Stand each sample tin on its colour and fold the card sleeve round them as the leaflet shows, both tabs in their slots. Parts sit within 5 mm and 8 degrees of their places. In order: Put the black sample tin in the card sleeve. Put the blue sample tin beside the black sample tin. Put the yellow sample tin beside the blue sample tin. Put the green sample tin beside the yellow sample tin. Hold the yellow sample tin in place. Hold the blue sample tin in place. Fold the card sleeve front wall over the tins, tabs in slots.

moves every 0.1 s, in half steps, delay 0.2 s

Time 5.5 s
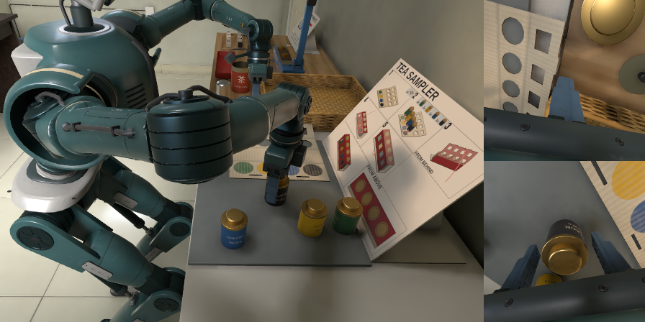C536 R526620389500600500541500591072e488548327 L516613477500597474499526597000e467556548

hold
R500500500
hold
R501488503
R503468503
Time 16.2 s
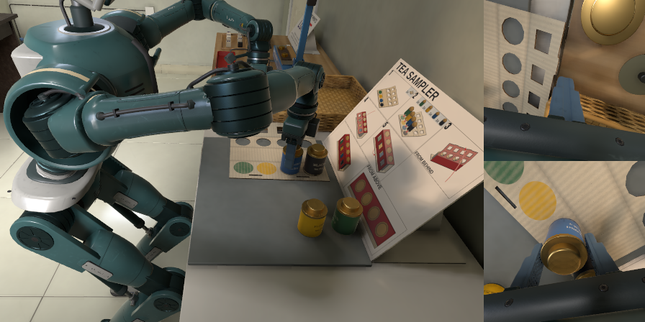C536 R539619417500600500542500591064e502550354 L516614477500597474499526597000e468556548

R500498500
R500480500e495484502
R500458500
R500434494
R501422481
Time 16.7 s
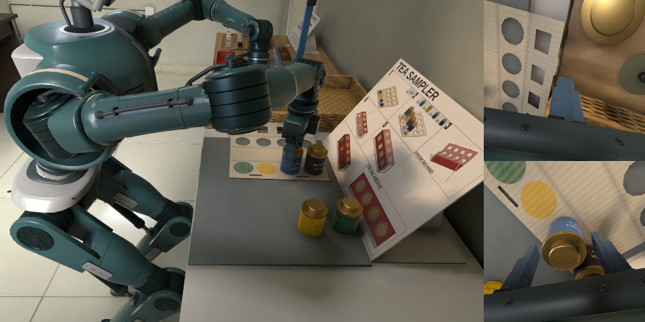C536 R539614417500600500542500591072e501547354 L516614477500597474499526597000e467557548

R504444448
R507478416
R509500400
R507506399e470504431
R507508399
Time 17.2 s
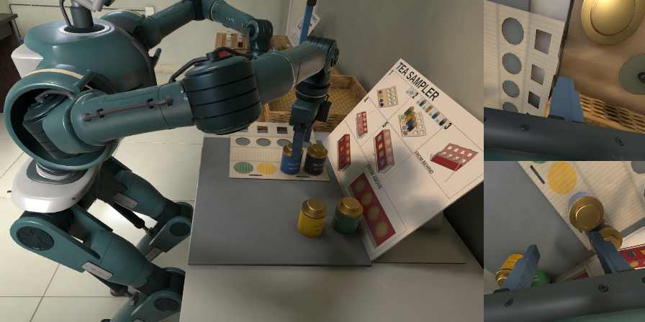C536 R540603400500600500542500591072e495544341 L516614477500597474499526597000e467556548

R507508401
R508510404
R507508410
R506506429
R504504454
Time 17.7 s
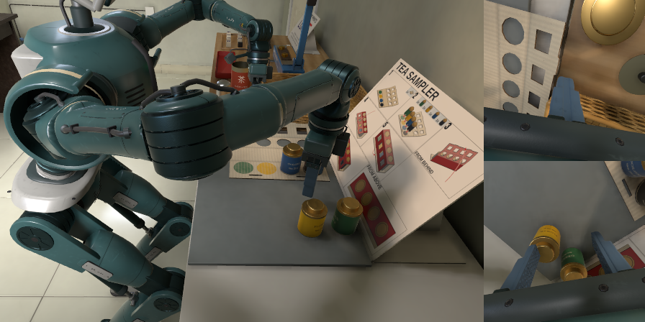C536 R542605373500600500542500591072e486548324 L516614477500597474499526597000e467556548

R501502477
Re498496499
hold
R501498503500502500500
hold
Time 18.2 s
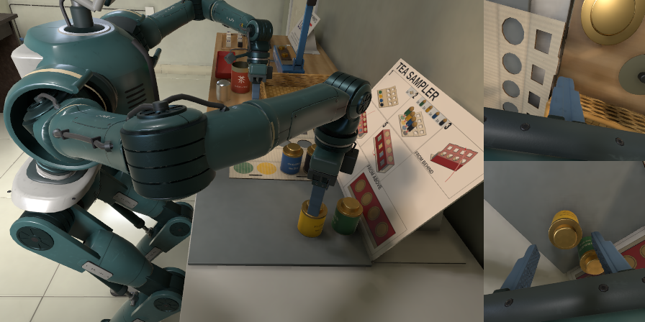C536 R543606367500600500542500591072e484548321 L516613477500597474499526597000e467556548

R500500500
R500502500
R500516500
R499530502
R499546502
R500552500
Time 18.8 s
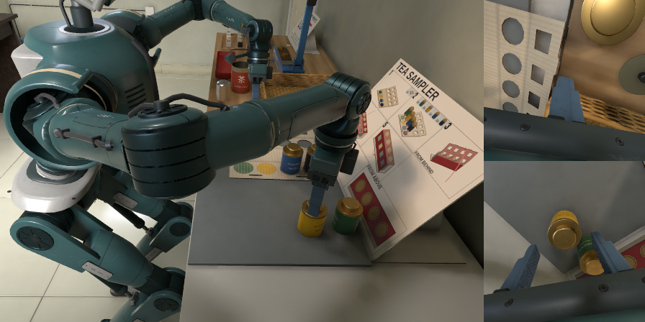C536 R543608367500600500543500591072e484550321 L516614477500597474499526597000e467556548

R500546500
R500532500
R499518502
hold
hold
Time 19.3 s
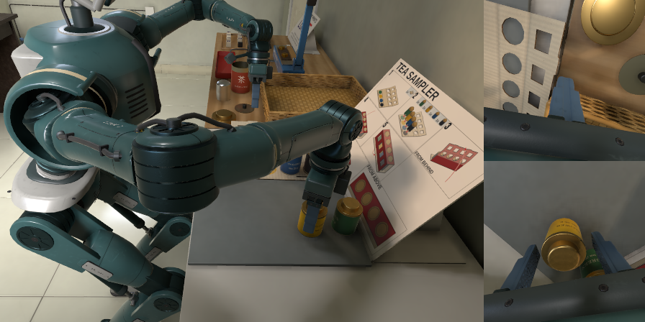C536 R543619367500600500543500590072e485554320 L516614477500597474499526597000e467556548

hold
R500498500500500500468
hold
hold
hold
hold
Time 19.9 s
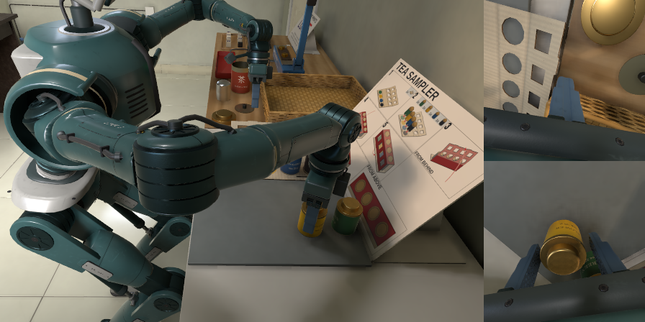C536 R543619367500600500543500590057e485554320 L516614477500597474499526597000e467556548

hold
R500490500e497490501
R497472501e497482503
R485462515
R463466541
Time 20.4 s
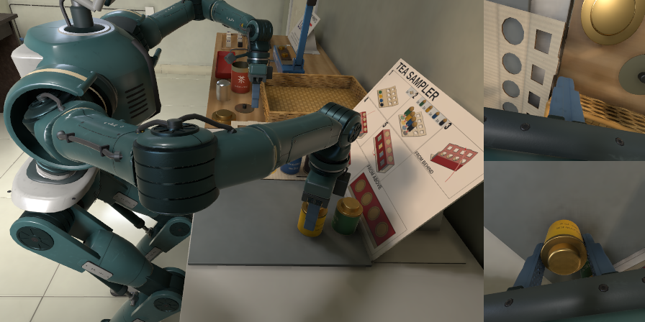C536 R543618367500600500543500590050e485552321 L516614477500597474499526597000e467556548

R447476560
R438488570
R441498575
R448502582e520482534
R460504590e529480549
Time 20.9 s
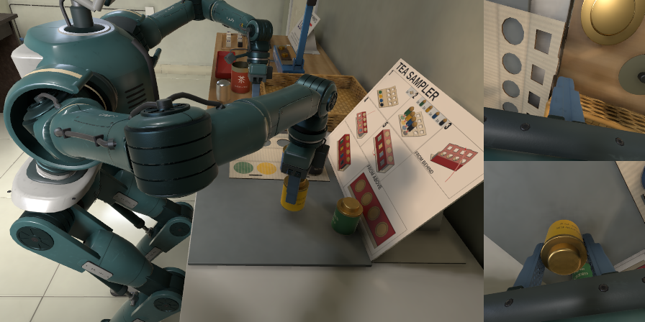C536 R530611381500600500543500590050e485547323 L516614477500597474499526597000e467556548

R472508592e536486560
R485510593e539492568
R496510592e538496574
R500508578e531500567
R502506557e519500549
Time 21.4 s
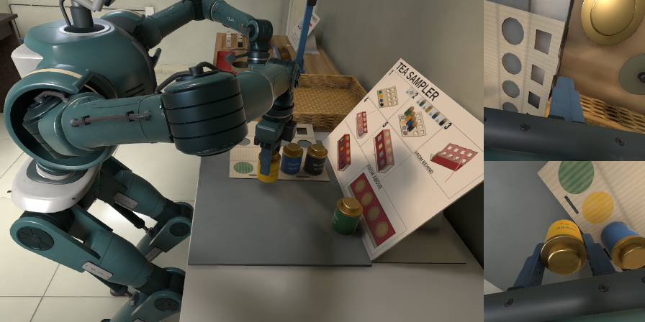C536 R522613407500600499543501590050e495544341 L516613477500597474499526597000e468556548

R501504533
hold
hold
hold
R500500500
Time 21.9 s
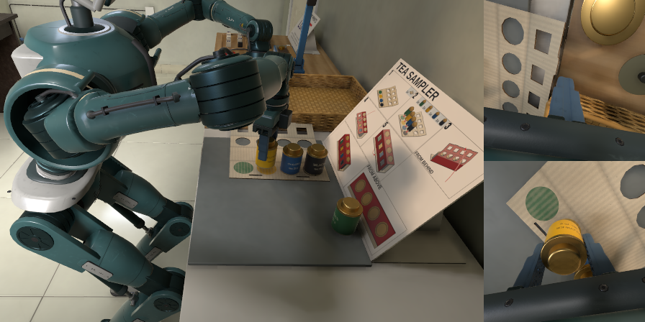C536 R522614417500600500543500590050e498544348 L516614477500597474499526597000e468556548

R502506501
R506516500
R509522499
R506520500
R502514501
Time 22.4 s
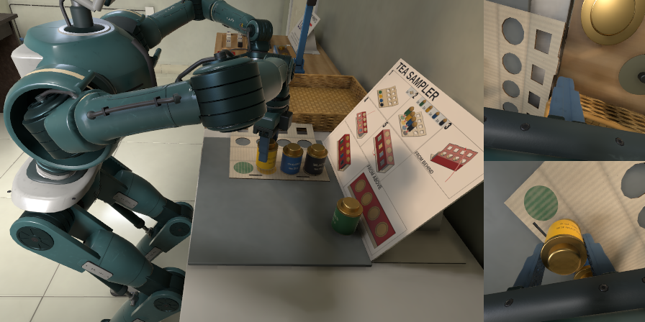C536 R523617417500600500543500590050e499546349 L516614477500597474499526597000e467556548

hold
hold
hold
R500506500500500500522
hold
hold
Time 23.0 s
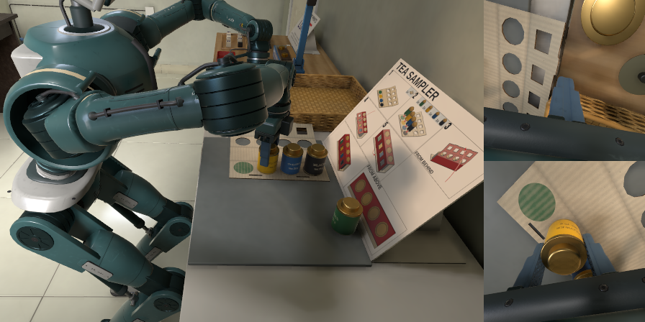C536 R524619417500600500543500590050e499546349 L516614477500597474499526597000e467556548

hold
hold
hold
R500488500
R500468500
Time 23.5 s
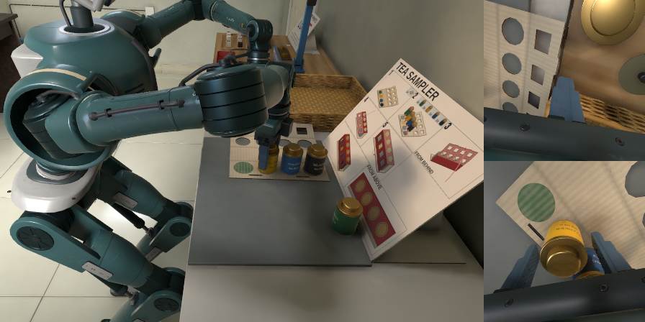C536 R524619417500600500543500590072e499547349 L516614477500597474499526597000e467556548

R503444497
R508424492
R520432474
R542462446
R557490426e489506465
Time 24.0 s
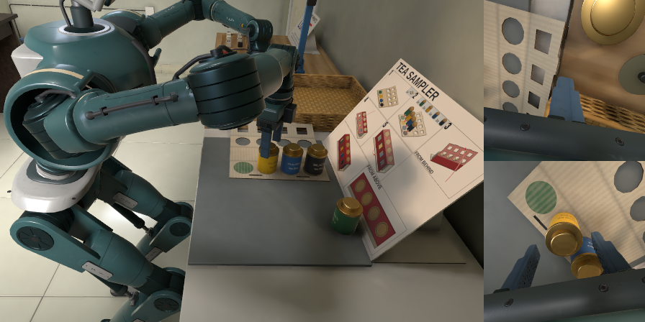C536 R525606416500600500542499591072e496541346 L516614477500597474499526597000e467556548

R562502420e489510465
R561504421
R562508420
R562508418
R561506421
